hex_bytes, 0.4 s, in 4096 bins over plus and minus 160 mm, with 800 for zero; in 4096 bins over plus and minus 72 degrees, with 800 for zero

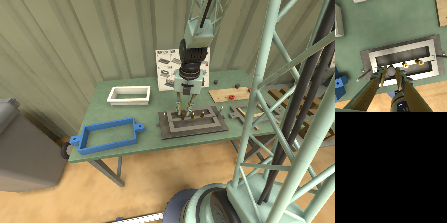R 93 535 486, 0 100 -1, 98 0 -19, 32. Base. Head -11 48. Camera 648, 0 74 67, 100 0 0

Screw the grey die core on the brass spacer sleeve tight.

7F78008018067FEBE9E08800800800800800
